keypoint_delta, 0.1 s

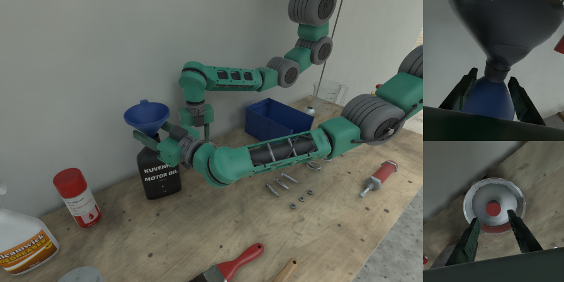R -58 486 675, 0 100 0, 95 0 30, 56. L -183 324 521, -84 -14 52, -52 0 -85, 64. Base. Camera 567, -1 58 81, 100 2 0

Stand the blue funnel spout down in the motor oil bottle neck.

R500500500 L500500500486500478514500522 B500500500
